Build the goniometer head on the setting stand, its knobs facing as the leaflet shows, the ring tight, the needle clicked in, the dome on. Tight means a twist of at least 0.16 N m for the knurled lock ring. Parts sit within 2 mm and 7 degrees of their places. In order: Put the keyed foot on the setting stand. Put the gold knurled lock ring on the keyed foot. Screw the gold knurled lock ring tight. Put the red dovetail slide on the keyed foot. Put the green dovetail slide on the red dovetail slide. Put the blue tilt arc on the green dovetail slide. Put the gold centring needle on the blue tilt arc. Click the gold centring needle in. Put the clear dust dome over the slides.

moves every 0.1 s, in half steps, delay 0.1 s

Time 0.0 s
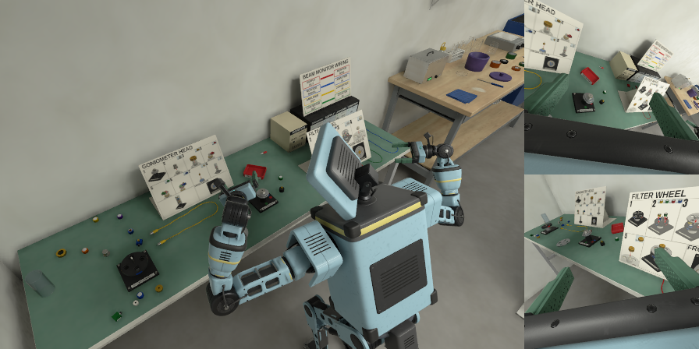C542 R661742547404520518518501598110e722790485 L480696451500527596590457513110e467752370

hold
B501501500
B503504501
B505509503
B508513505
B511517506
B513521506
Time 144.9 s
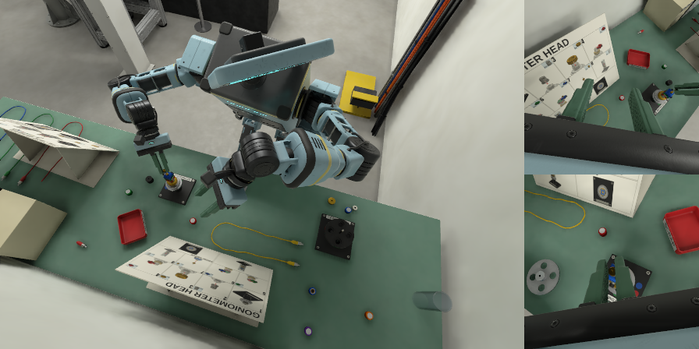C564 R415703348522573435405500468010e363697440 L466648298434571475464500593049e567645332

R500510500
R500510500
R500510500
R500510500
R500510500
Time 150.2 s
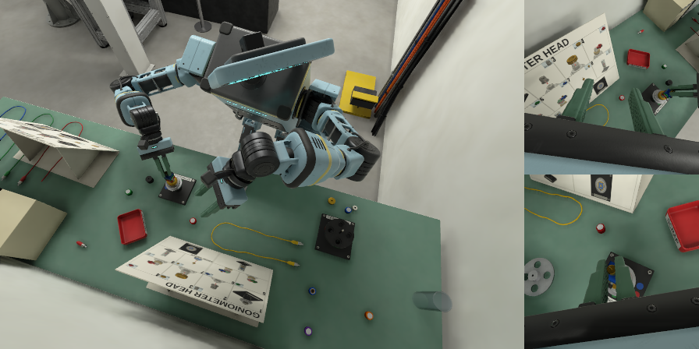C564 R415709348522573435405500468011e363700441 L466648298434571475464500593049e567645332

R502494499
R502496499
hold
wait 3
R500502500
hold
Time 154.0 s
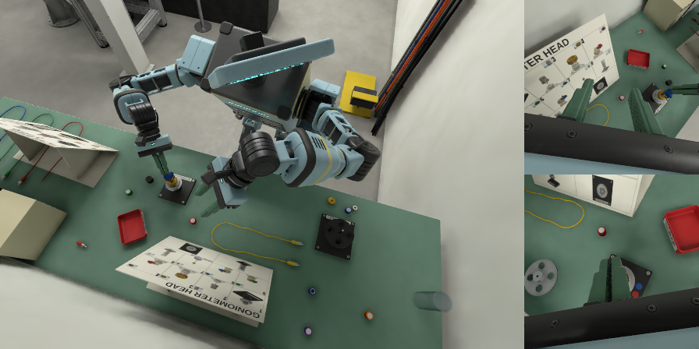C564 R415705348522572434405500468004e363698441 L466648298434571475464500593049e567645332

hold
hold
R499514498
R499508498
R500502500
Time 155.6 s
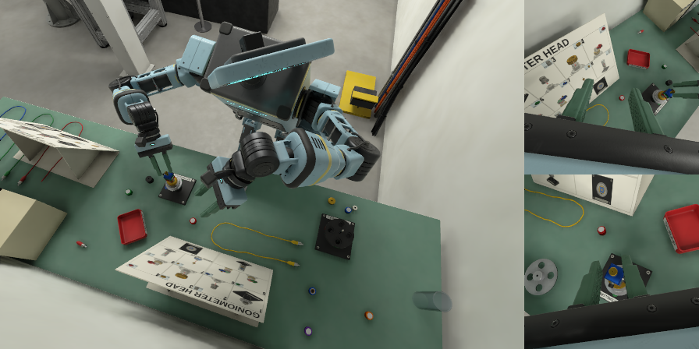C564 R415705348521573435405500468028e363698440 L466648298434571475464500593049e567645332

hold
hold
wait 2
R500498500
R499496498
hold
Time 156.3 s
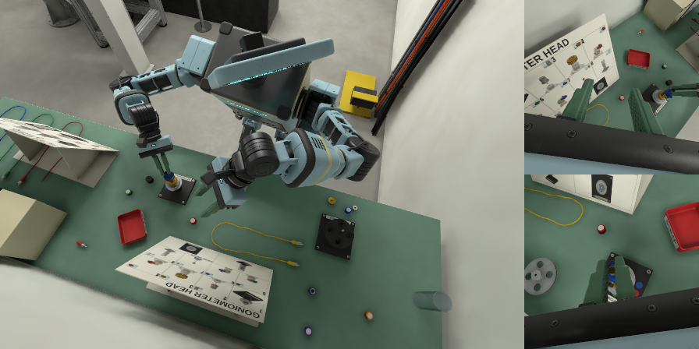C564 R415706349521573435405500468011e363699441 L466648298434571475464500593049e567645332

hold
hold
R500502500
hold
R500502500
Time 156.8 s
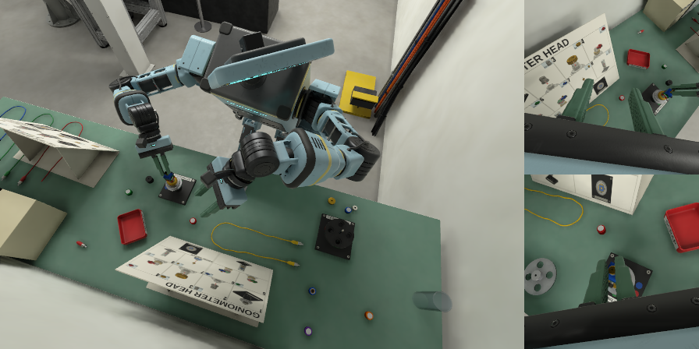C564 R415706348521573435405500468011e363699440 L466648298434571475464500593049e567645332

R500502500500500500521
hold
hold
hold
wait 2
R501496502
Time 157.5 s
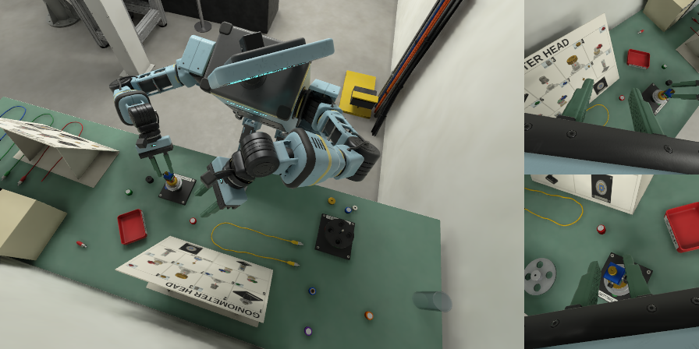C564 R415707348521573435405500468032e363699440 L466648298434571475464500593049e567645332

R496480510
R493460520
R492450527e492468516
R490450528
R492468518
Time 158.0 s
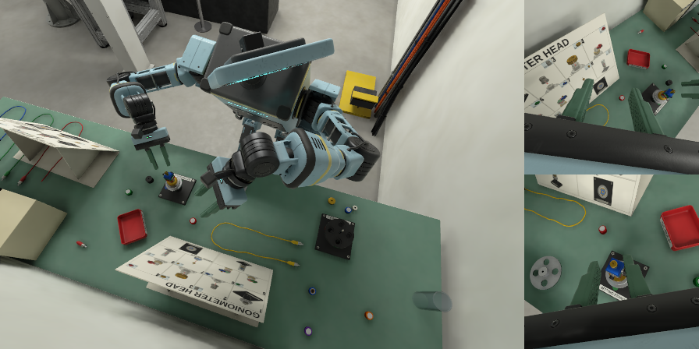C564 R413698353521573435405500468032e362695443 L466648298434571475464500593049e567645332

hold
R500502500
hold
hold
hold
L526510490500492500532
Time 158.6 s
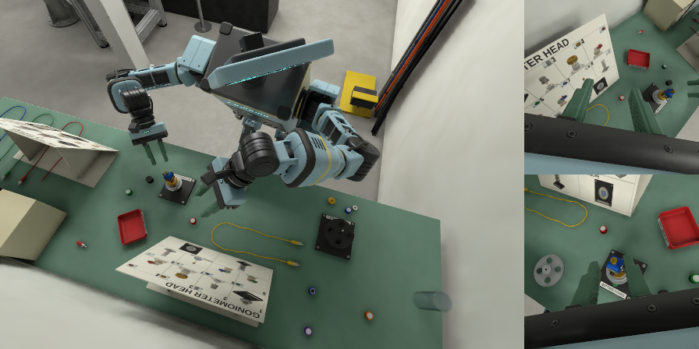C564 R413695355522573435405500468032e361693444 L466648298434571475464500593049e567645332

L554520478500484500500
L578526469501478502500
L593530463500474500500
L598532460500472500500
L599534462500472500500e578522518
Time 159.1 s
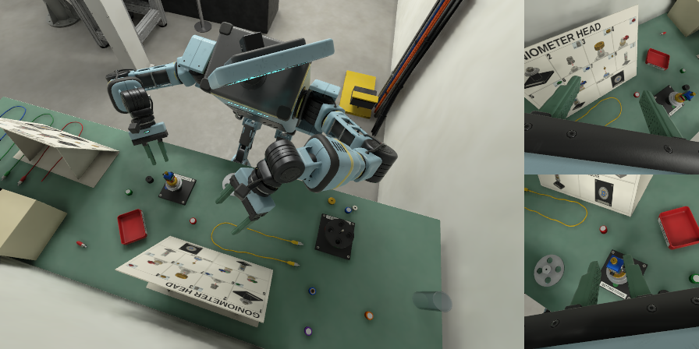C564 R413695355522573435405500468032e361693444 L487655290441570461445500584081e585650333

L599534462500472500500e574520522
L598532460500472500500
L598532460500470500500
L598532460500470500500
L596532461500472500500
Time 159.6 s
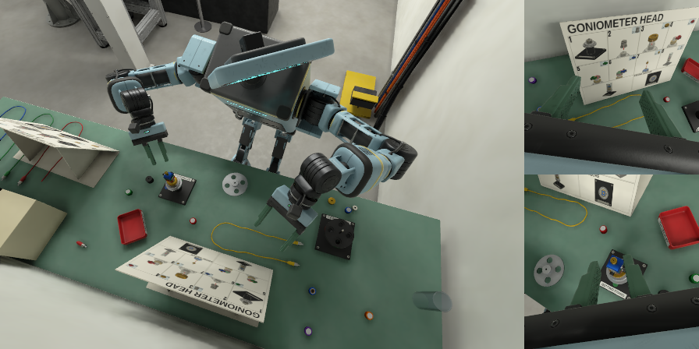C564 R413695355522573435405500468032e361692444 L512663281452570447426500567081e600656338

L600532460500470500500
L600532460500470500500e546522529
L600532460500470500500
L598530460497468499500
L598530460499468498500
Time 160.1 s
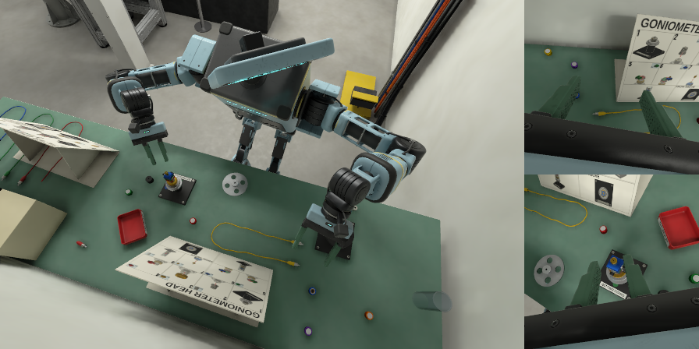C564 R413695355522573435405500468032e361692444 L542673269470569434409500541081e615665347

L600530460500468500500
L601528461500468500500
L604530464500468500500
L603530467498468501500
L604530469498468501500
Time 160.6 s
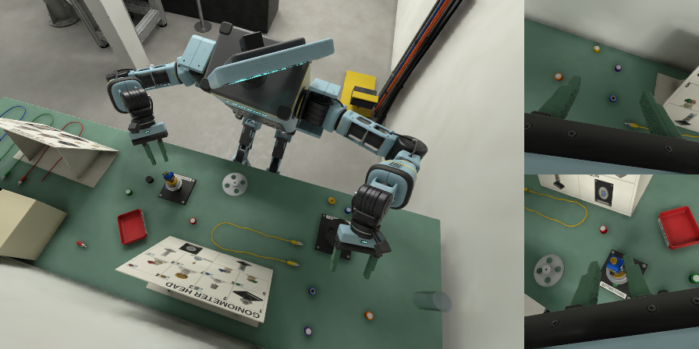C564 R413695355522573435405500468032e361692444 L568680260489570429401500515081e621671351

L605530473499468498500
L606528479499468498500
L605528483500468500500
L609530486498468501500
L608530491497468499500
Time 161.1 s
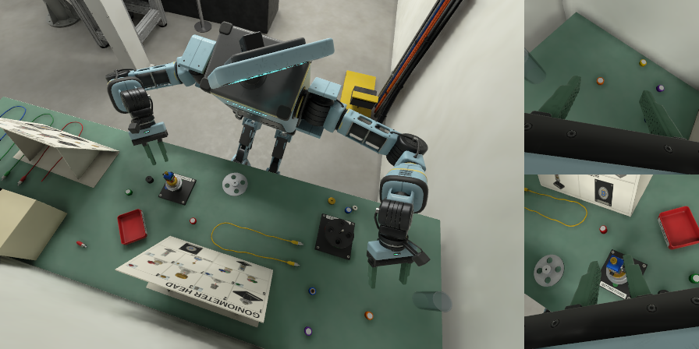C564 R413695355522573435405500468032e361692444 L600690254513569429402500482081e627677358

L608530495499468498500
L607530498500470500500
L605534499500472500500
L600536496499472498500
L589540492499476498500
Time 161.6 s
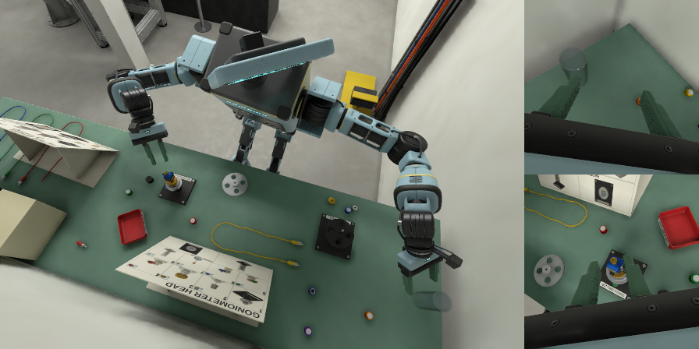C564 R413695355522573435405500468032e361692444 L629699254533569435411500455081e629680362

L579544487498480501500
L560544482498486501500
L538538482499492498500
L519522488
L505506496
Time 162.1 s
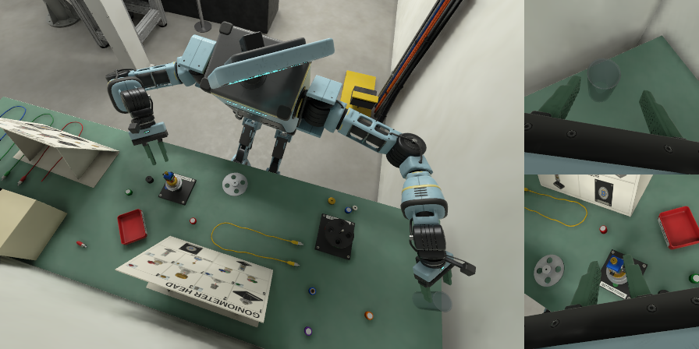C564 R413695355522573435405500468032e361692444 L644709250540568439416500445081e628681360

hold
hold
L513520490
L527538481
L530546477
L527546476500500500500
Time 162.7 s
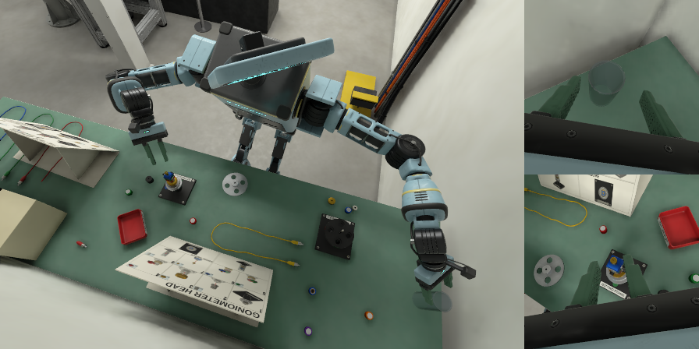C564 R413695355522573435405500468032e361692444 L647713248540568439417500445081e627681358

L523544476
L518540475
L515538479
L512532482
L509526485
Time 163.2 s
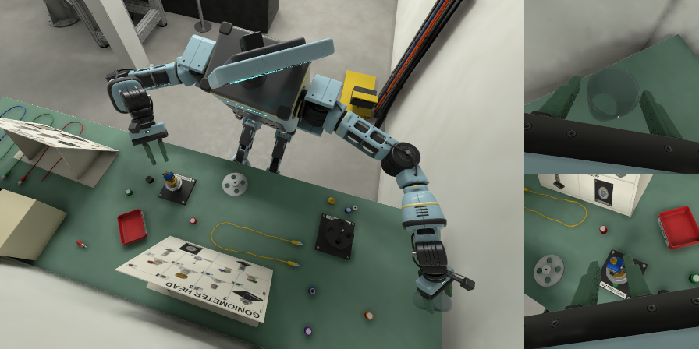C564 R413695355522573435405500468032e361692444 L653725242540568439417500445081e621683351

L508520488
L505512491
hold
hold
L499498503500500500466
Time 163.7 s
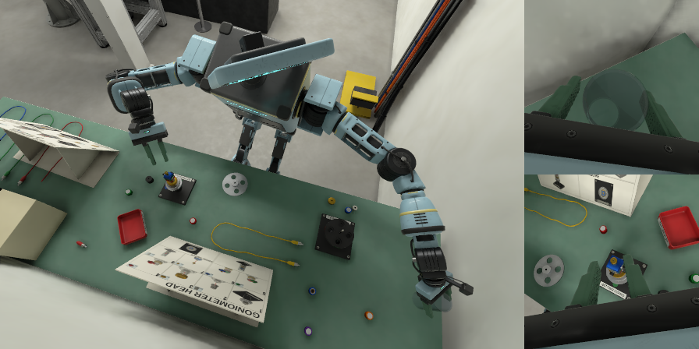C564 R413695355522573435405500468032e361692444 L655729239540568439416500445081e619684348

hold
L500500500
hold
hold
hold
hold
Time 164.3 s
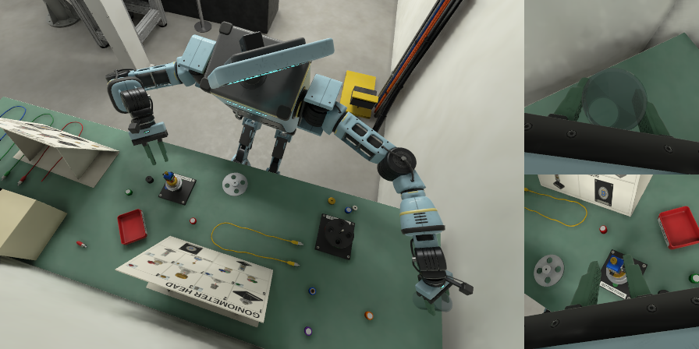C564 R413695355522573435405500468032e361692444 L655729240541568439417500445059e619684348

hold
L499502498
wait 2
R474498506 L497470499
R448498510 L487438501501502502500
R428506514497498499500 L452434511501508502500
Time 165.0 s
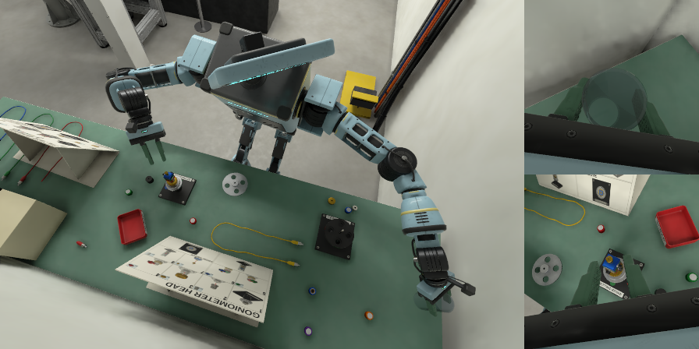C564 R409695355521573435405500468032e361692446 L654725239540568439416500445059e619684349

R418522511497496499500 L419446520500514500500
R424544505497496499500 L401460523500518500500
R433560499499496498500 L395468523501520502500
R435566500500496500500 L394472521503520501500
R439560505498498501500 L392472522503518501500
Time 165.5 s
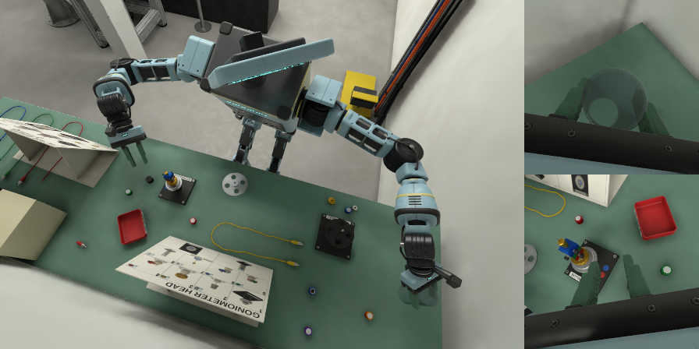C564 R388707357525572435407500464032e361693464 L628711244529569434409500460059e626681356

R451550507 L391474525503520501500
R465536505497500499500 L394474526503520501500e500490500
R482518503e501494513 L395476527503520501500e497488497
L393476528501522502500
L394476532500524500500
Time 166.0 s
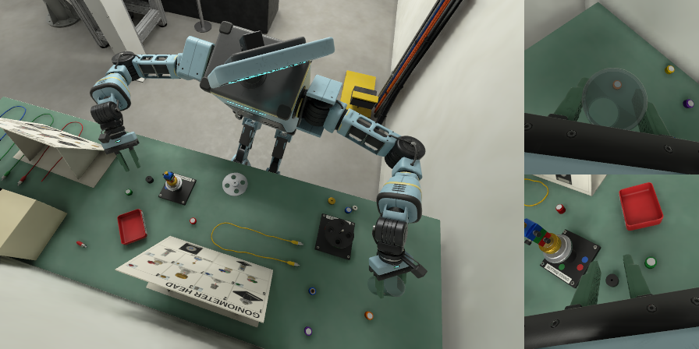C564 R379715358526571434407500464032e361692469 L601705250518570431403500475059e626679356

L396474536502526499500
L395476540502526499500
L398476541501528502500
L399478543501528502500
L400478547500530500500e488486492
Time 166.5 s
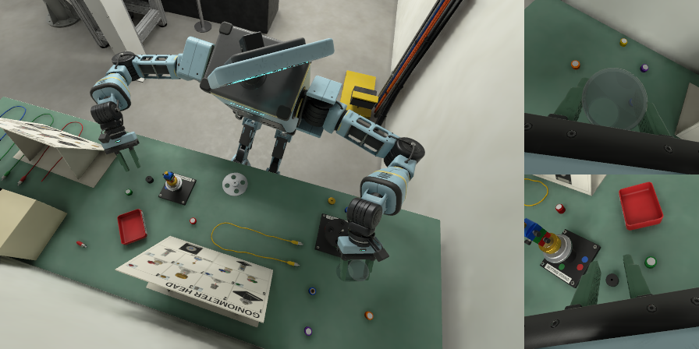C564 R380715358525571434407500464032e361692469 L570697261498570429400500503059e623678353

L399476549500532500500
L403476552500532500500
L401478555500532500500
L404478556498532501500
L405478560499534503500
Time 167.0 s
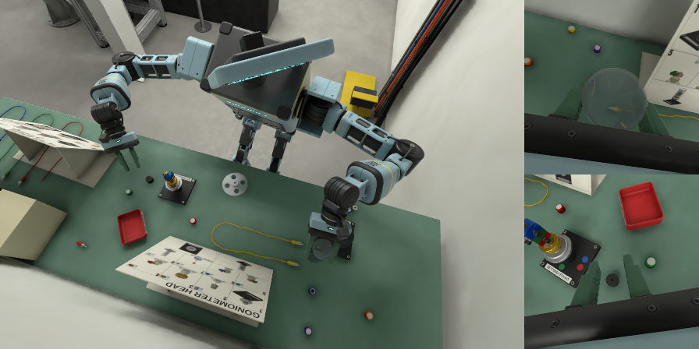C564 R380715358525571434407500464032e361692469 L542691276477569432405501532059e619674349

L408478561501536502500e481480484
L408478561500536500500
L405478564498536501500
L407480563499534503500
L407480563499532503500
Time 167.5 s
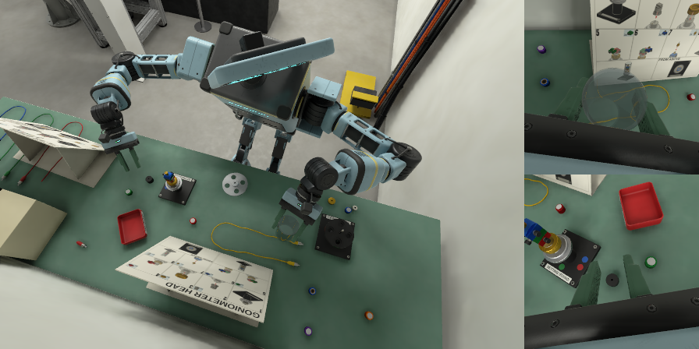C564 R380715358525571434407500464032e361692469 L519686291457569441419500559059e614671344

L407482563500532500500e453476469
L406484562500532500500e449476469
L405484560498530501500e444478469
L405486560499530503500e436478470
L405486558501528502500e434480471
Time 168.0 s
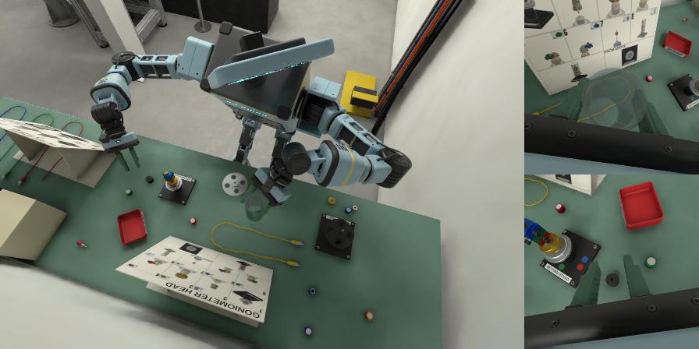C564 R380715358525571434407500464032e361692469 L490681309440568457442501582059e597664334

L405490558500526500500e426480472
L404492556500524500500e423480475
L406490555500524500500e418482479
L403494554501522502500e413484483
L403496552501520502500e407486488
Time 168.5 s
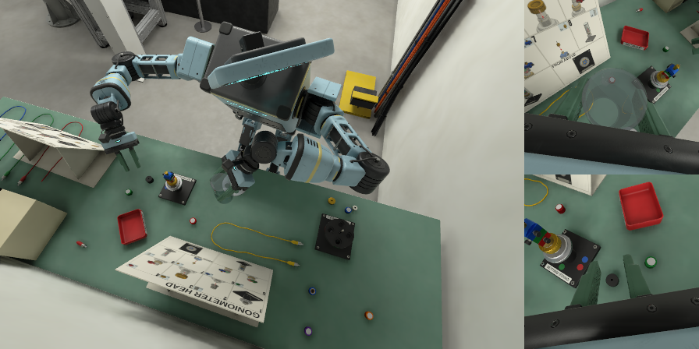C564 R380715358525571434407500464032e361692469 L463678324432568473463500593059e574658327

L402496550498518501500e406488493
L402498550498518501500e402490498
L402500550500516500500e405490504
L403502548500516500500e405492510
L405502547500516500500
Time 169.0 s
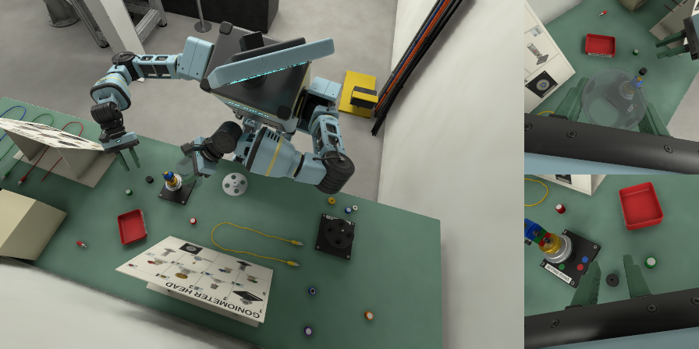C564 R380715358525571434407500464032e361692469 L436678337428568484479501598059e548655327

L408504544500514500500
R500500500 L413502542500512500500
L421504539500512500500
L439508531501510502500
L457510522499508503500
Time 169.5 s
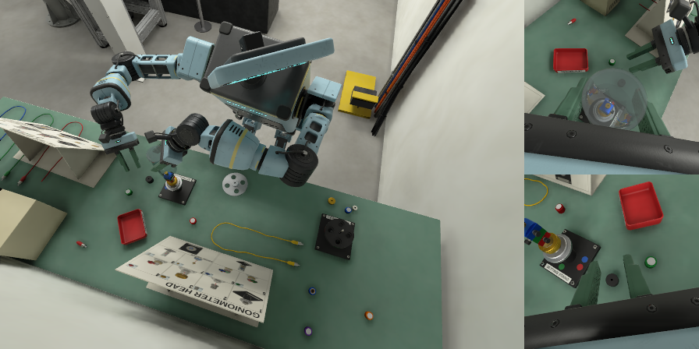C564 R379715358525571434407500464032e361692469 L413680348427568493491500600059e526657333

L474508510
L487504505500502500500
L494502502
hold
hold
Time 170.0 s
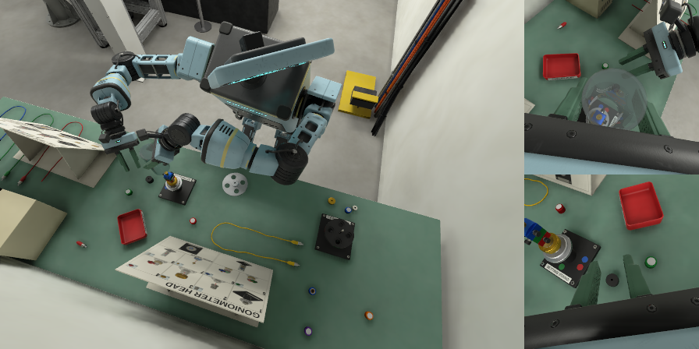C564 R380715358525571434407500464032e361692469 L409681349427568494493500600059e522658334

hold
hold
hold
L501498502
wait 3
L507526495
L511554491
L510570492e514526486
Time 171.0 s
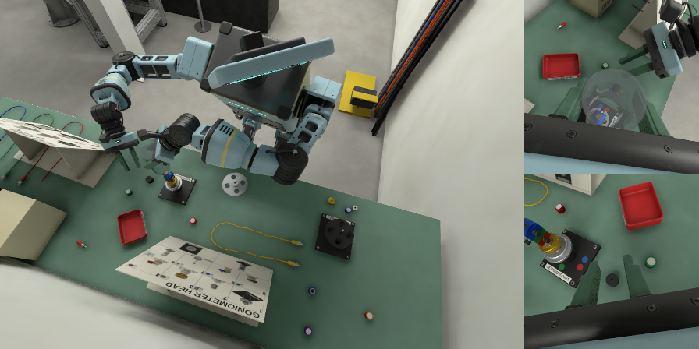C564 R379715358525571434407500464032e361692469 L410685349427568494493500600059e524661333

L505568496e509524490
L502566499e499532492
L500558500e499534492
L500548500e500522494
L502542499
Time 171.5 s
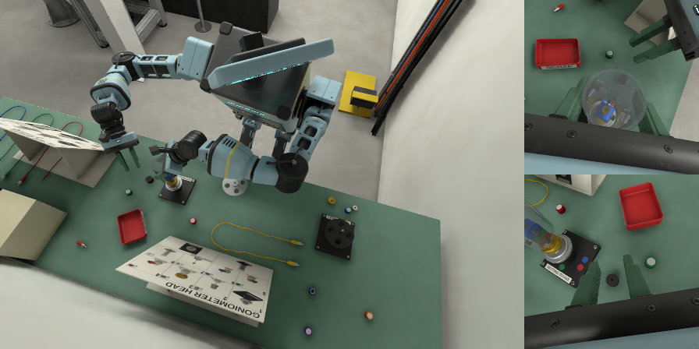C564 R379715358525571434407500464032e361692469 L411702348427568494493501600059e525668330

L501530502
L501524502
L500520500
L500518500
L500516500
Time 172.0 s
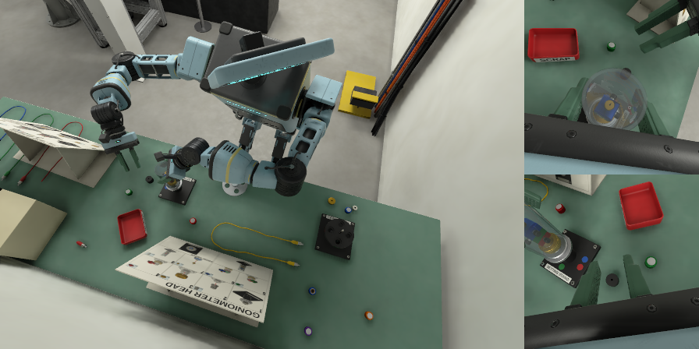C564 R380715358525571434407500464032e361692469 L411710348427568494492501600059e525672330

L500514500
hold
L500502500
hold
hold
L500502500
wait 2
R485476506 L500504500500500500523
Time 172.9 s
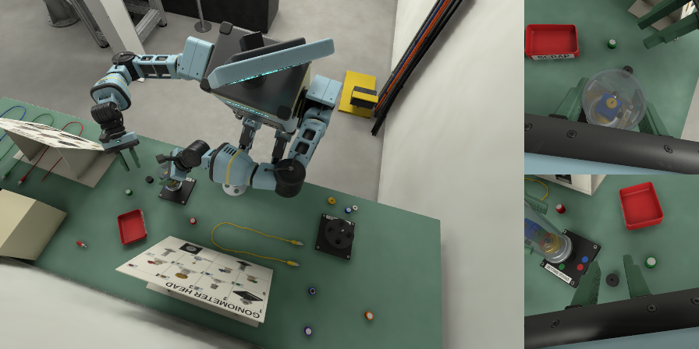C564 R380715358525571434407500464032e361692469 L411713348427568494492501600059e525673330

R470450512
R459432516
R454424519
R452422519
R454422519 L502496499
